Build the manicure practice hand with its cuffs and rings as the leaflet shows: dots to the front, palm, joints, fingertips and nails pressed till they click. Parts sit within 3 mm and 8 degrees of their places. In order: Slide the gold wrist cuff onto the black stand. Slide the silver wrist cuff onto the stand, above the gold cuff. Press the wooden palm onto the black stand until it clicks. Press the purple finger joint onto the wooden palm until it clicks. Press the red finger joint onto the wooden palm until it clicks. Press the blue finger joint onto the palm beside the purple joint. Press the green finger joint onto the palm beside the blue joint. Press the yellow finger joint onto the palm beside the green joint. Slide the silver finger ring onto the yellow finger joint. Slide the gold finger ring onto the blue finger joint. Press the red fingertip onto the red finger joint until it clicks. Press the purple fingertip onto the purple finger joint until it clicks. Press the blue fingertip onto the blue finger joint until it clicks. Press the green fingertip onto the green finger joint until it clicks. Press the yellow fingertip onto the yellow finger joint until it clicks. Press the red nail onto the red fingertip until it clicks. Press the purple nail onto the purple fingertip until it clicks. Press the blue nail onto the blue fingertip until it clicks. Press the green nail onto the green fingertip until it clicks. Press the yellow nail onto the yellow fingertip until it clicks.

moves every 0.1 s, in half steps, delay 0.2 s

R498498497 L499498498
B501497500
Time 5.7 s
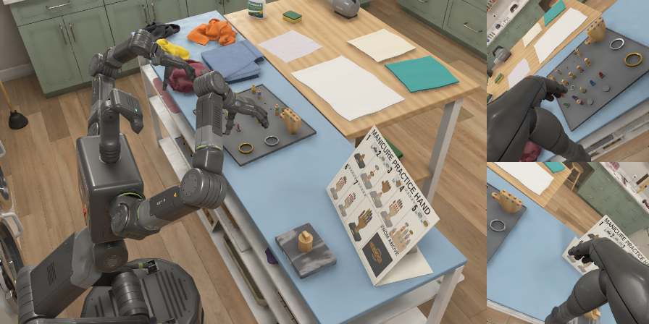C543 R488745552500600500592500539096t515488623i521606624m504606625r487607622l472604602e461731471 L424762643500600500408500461096t515512623i521394624m504394625r487393622l472396602e347757669

B502489500
L501496494 B504478501
B507467501
B509457501
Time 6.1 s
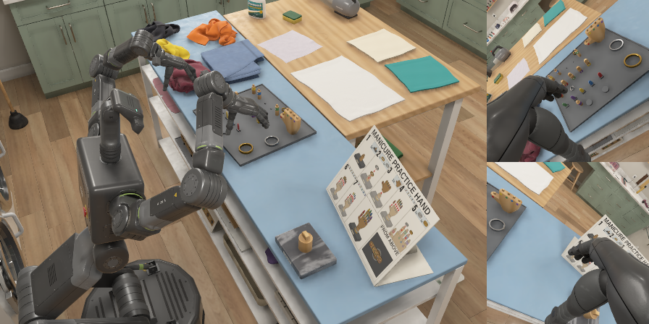C543 R490744549500600499592500539096t515488623i521606624m504606625r487607622l472604602e463731467 L426763640500600499408500461096t515512623i521394624m504394625r487393622l472396602e349757666

B510449501
B511443501
B513438501
B513434502
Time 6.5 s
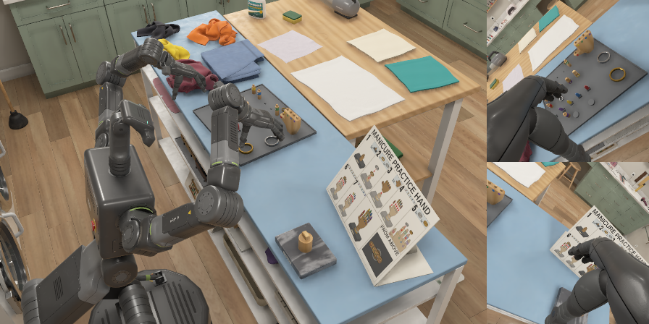C543 R502745531500600500592500539096t515488623i521606624m504606625r487607622l472604602e476731450 L438762622500600500408500461096t515512623i521394624m504394625r487393622l472396602e361757648

R500498497 B513433502
B513434502
B513436501
B512441501
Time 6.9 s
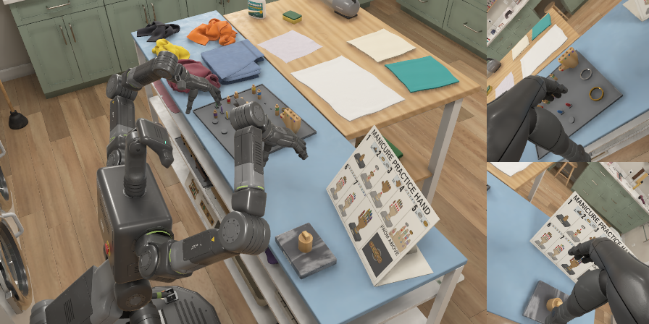C543 R518745508500600500592500540096t515488623i521606624m504606625r487607622l472604602e492731427 L454762599500600500408500460096t515512623i521394624m504394625r487393622l472396602e376757625

B510448501
B509456501
B507466501
L494500505 B505476501
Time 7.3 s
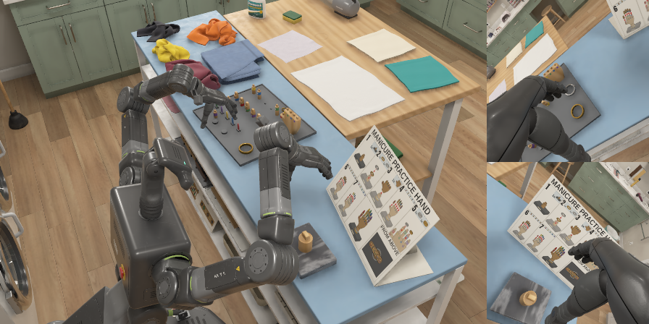C543 R532745488500600500592500540096t515488623i521606624m504606625r487607622l472604602e505731408 L467762579500600500408500460096t515512623i521394624m504394625r487393622l472396602e389757606

B503487501
hold
hold
hold
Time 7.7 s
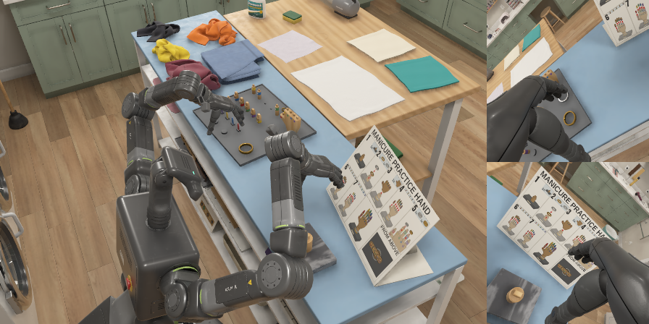C543 R536745483500600500592500540096t515488623i521606624m504606625r487607622l472604602e510731403 L470762574500600500408500460096t515512623i521394624m504394625r487393622l472396602e392758600

hold
hold
hold
Lr500502500
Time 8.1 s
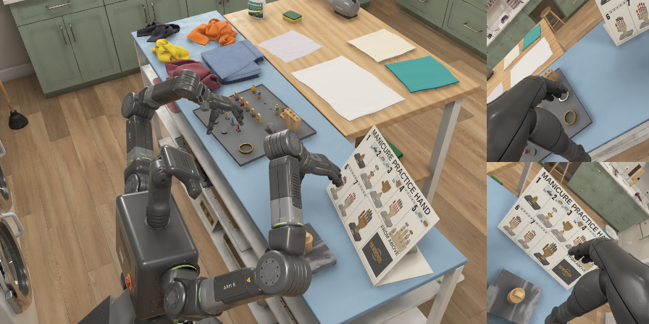C543 R535745484500600500592500540096t515488623i521606624m504606625r487607622l472604602e509731403 L470762575500600500408500460096t515512623i521394624m504394625r487393622l472396602e392757600

Li501500500m501500500r500520501l501508504
Li502500500r501551487l503537506
Li502500500m502500500r502561457l507561486
Lr502539448l506551460
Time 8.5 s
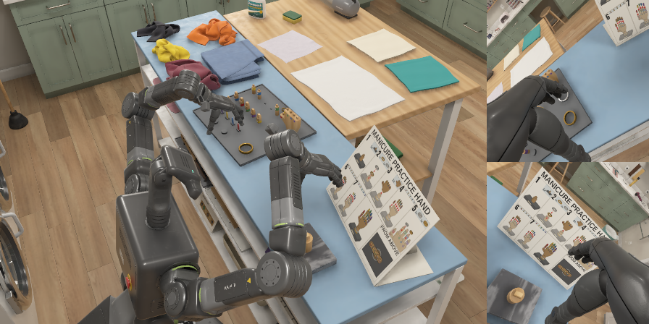C543 R535745484500600500592500540096t515488623i521606624m504606625r487607622l472604602e509731403 L470762575500600500408500460096t515512623i522395624m505394625r488420621l473411608e392757600

Lr502513465l504524457
Lr501501488l500503472
Ll500500492
R498498494 L500500500t500498501i500506501m500503500r500499496l500499496
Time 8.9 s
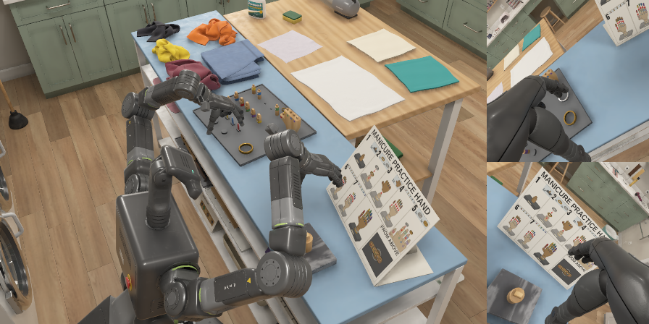C543 R535745484500600500592500540096t515488623i521606624m504606625r487607622l472604602e509731403 L470762574500600500408500460096t515512623i523394624m506394625r490460570l479462567e392757600

R500498480 L504508512t500492501i500511501m500508500
R502498460 L511520527t500489501i501514500m500512500
R506498435 L519540544t500487501i501511500m500512500
R508498415 L523560556502498499500t500493500i500505500m500510500
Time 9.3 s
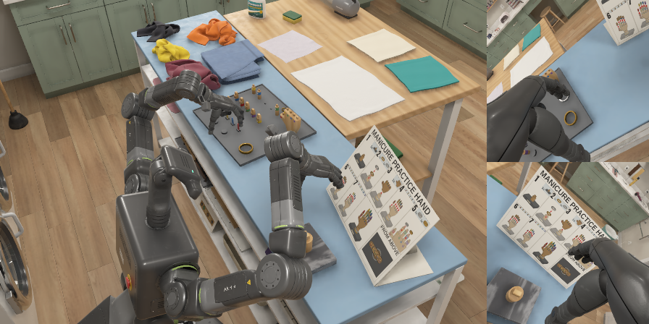C543 R536745480500600500592500540096t515488623i521606624m504606625r487607622l472604602e509732400 L471765578500600500408500460085t515504624i523406625m506402625r490459566l479461560e392759600

R510498401 L524572560t500495500i500502500m500505500
R509498397 L524574560t500499500i500501500m500501500
R509498394e479532427 L525576562t500492500i500505500m500503500r500500499l500500499
R511498396e476534430 L525578562502498499500t500498500i500501500m500501500r500501500l501500500
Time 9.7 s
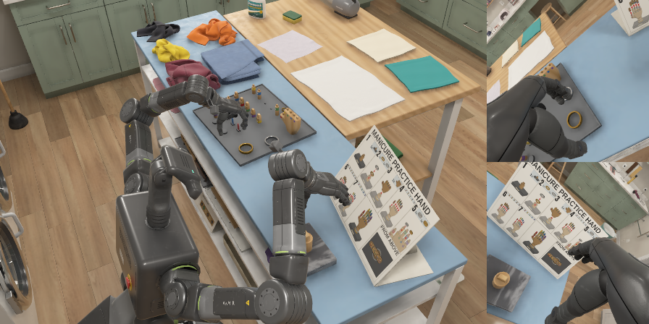C543 R538745462500600500592500540096t515488623i521606624m504606625r487607622l472604602e508739385 L477779590500600500409500459070t515496624i524412625m506411625r490459566l479461560e388768602

R510498399e477536437 L524578560t500494500i500502500m500504500l500500499
R509498397 L524578560502498499500t500502500i500498500m500499500l500501500
R509498397 L521578557i500498500m500499500
R510498399 L518578549500498497500r500499500l500500501
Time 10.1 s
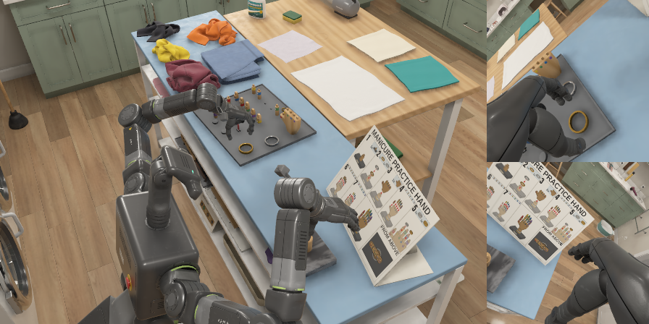C543 R540745440500600500592500540096t515488623i521606624m504606625r487607622l472604602e503746371 L482796604500600500409500458062t515491625i524414625m506414625r490460566l479461559e386774602

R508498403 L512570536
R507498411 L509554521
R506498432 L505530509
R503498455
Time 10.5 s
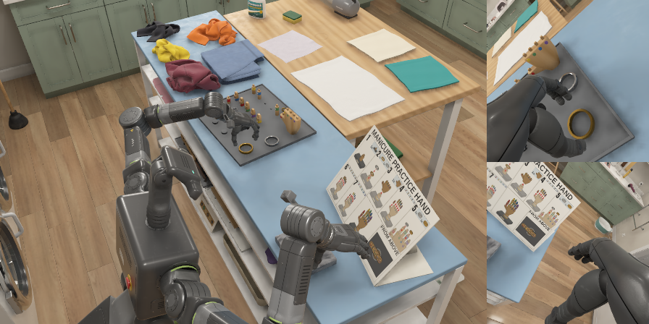C543 R543745420500600500592500540096t515488623i521606624m504606625r487607622l472604602e499754362 L485811612501600500409501458066t515494625i524413625m506412625r490460566l478461560e385777602

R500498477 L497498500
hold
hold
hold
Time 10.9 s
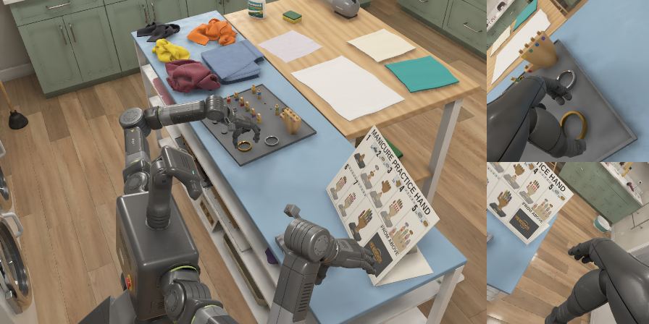C543 R543745414500600500592500540096t515488623i521606624m504606625r487607622l472604602e497756360 L485813612501600500410501457066t515494625i524413625m506412625r490459566l478461560e385778602

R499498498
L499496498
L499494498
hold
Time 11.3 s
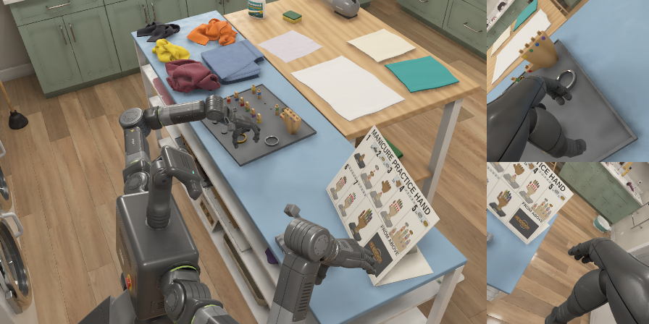C543 R543745414500600500592500540096t515488623i521606624m504606625r487607622l472604602e497756360 L485812612501600500410501457066t515494625i524413625m506412625r490459566l478461560e385778602

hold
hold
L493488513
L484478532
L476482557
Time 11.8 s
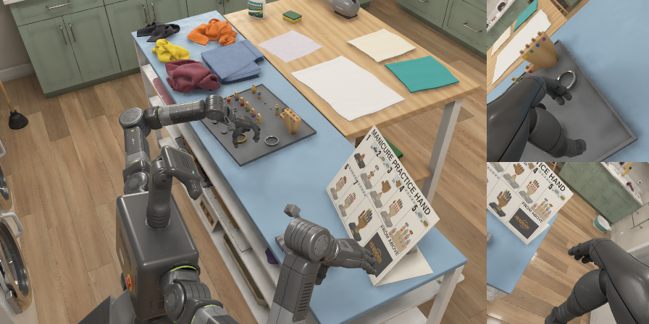C543 R543745414500600500592500540096t515488623i521606624m504606625r487607622l472604602e497756360 L485812612501600500409501458066t515494625i524413625m506412625r490459566l478461560e385778602

L471494570
L473508564
L478518547
L488514524
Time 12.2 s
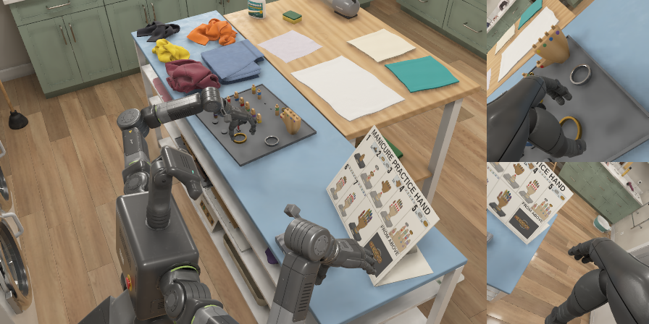C543 R543745414500600500592500540096t515488623i521606624m504606625r487607622l472604602e497756361 L481810625501600500409501457067t515494625i524412625m506412625r490459566l478461560e382779602

hold
hold
hold
L500512500
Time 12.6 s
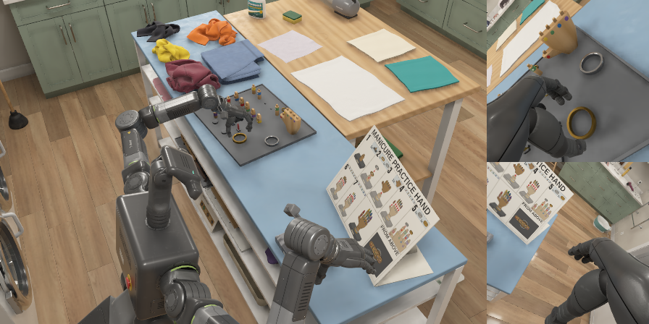C543 R543745414500600500592500540096t515488623i521606624m504606625r487607622l472604602e497756361 L479812629501600500409501458067t515494625i524412625m506412625r490459566l478461560e381779602

L500526500500498500500
L500530500
L499526498500500500500t500498500i500503500m500503500
L499518498t500495500i500505500m500505500
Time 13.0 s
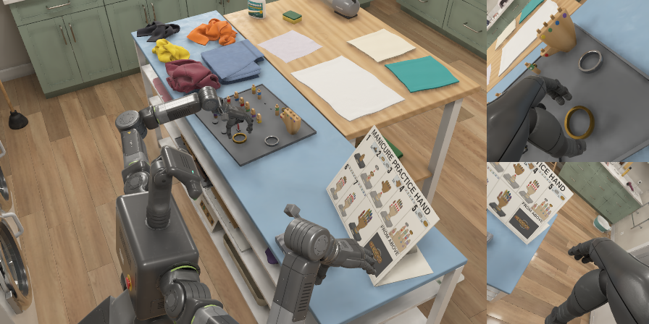C543 R543745414500600500592500540096t515488623i521606624m504606625r487607622l472604602e497756361 L479816629501600500410501457067t515494625i524412625m506412625r490459566l478461560e381780601

L497508500i500505500m500505500
Lt500496500i500505500m500505500
L499498498t500496500i500505500m500505500
Li500505500m500505500
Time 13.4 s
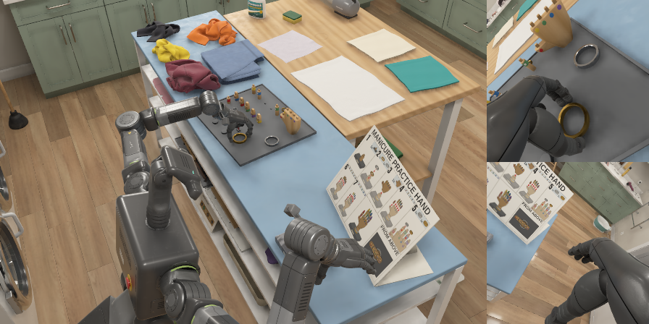C543 R543745414500600500592500540096t515488623i521606624m504606625r487607622l472604602e497756360 L479820629501600500410501457058t516490625i524418625m506417625r490459566l478461560e381780601

Lt500501500i499500500m500505500
Lt500498500i500501500m500501500
Lt500492499i500503499m500502499r500500498l501500498
Lt500491499r500500497
Lt500491499i500504500m500503499l501500497
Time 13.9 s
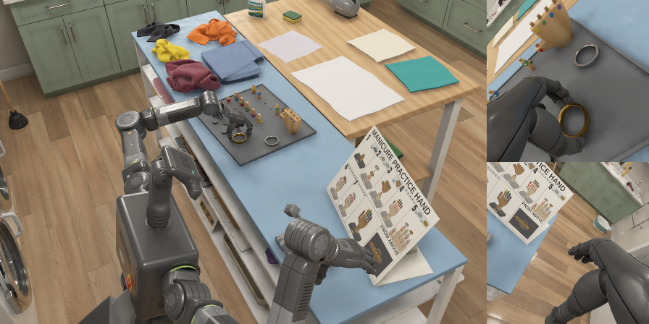C543 R543745414500600500592500540096t515488623i521606624m504606625r487607622l472604602e497756361 L479820629501600500410501457054t515490625i524420625m506421626r490459566l478461560e381780601

Lm500504499r500500497
L499496498i499505500r500500497l500500497
L499480496r500500497
L503462488e507488502
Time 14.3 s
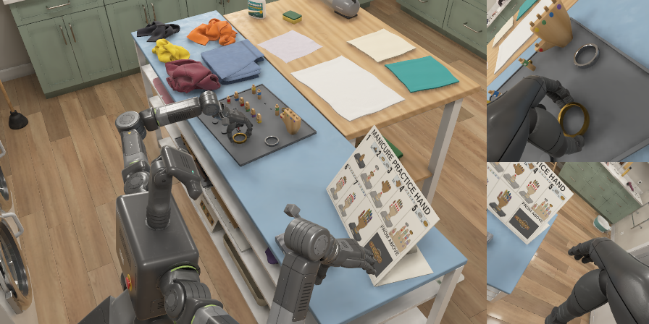C543 R543745414500600500592500540096t515488623i521606624m504606625r487607622l472604602e497756361 L479820629501600500410501457052t515488624i524421625m506421625r490460562l479461557e381780601

L514452459r500499497l500499498e512484503
L523454429e519482505
L532464407e526484508
L535470402t501492500r499499499l500499499e533480507
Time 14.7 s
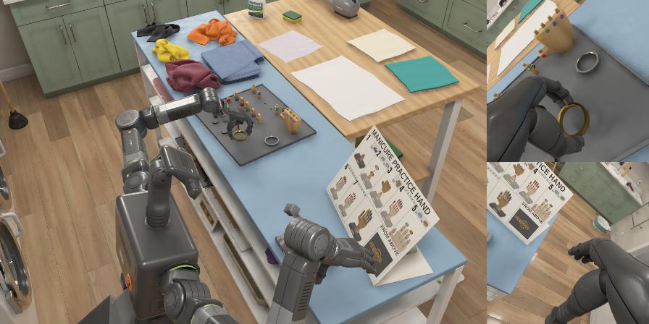C543 R543744414500600500592500540096t515488623i521606624m504606625r487607622l472604602e497756360 L481813624501600500410501457052t515488624i524421625m506421625r491459559l479460554e383778602

Re498500501 L536478399e538474506
L536480399
L535482398
L535480398
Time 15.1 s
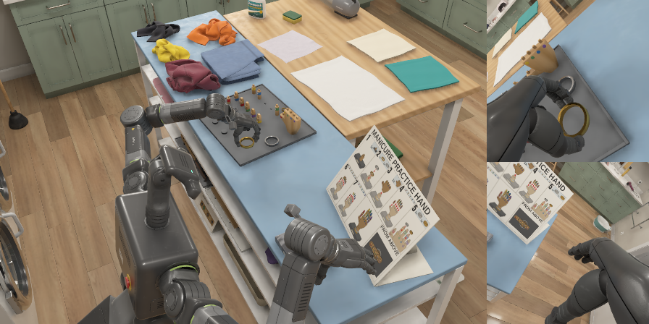C543 R543745414500600500592500540096t515488623i521606624m504606625r487607622l472604602e497756360 L488808606501600500410501457052t515489624i524421625m506421625r490458558l478459553e388774603

L535484398
L536482399
L536484399e579454487
L536482396e582452482
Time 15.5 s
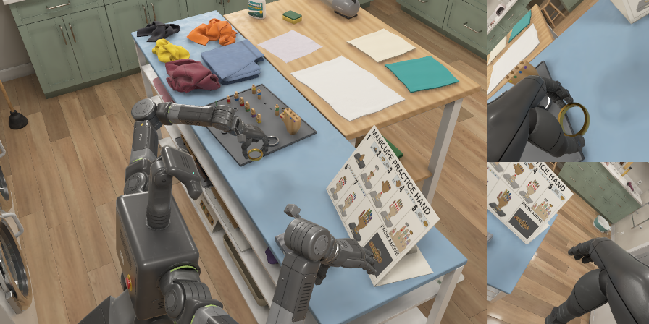C543 R543745414500600500592500540096t515488623i521606624m504606625r487607622l472604602e497756360 L497804582501600501410501457052t515489624i524421625m506421625r490458558l478459553e404766603

L535482398e584452475
L535482398e588454467
L536482399
L536482399
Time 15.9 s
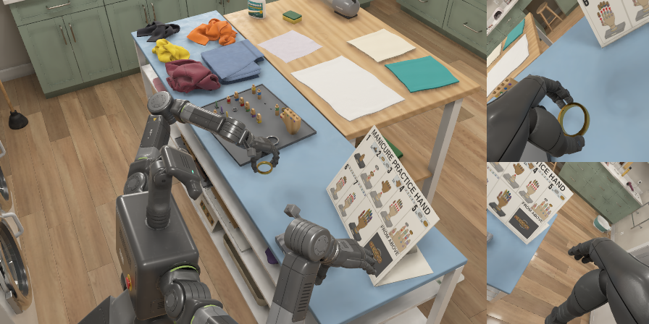C543 R543745414500600500592500540096t515488623i521606624m504606625r487607622l472604602e497755360 L505801560501600500410501457052t515489624i524421625m506421625r490458558l478459553e422756598

L535482398
L536482399e584460438
L534484400
L535482398
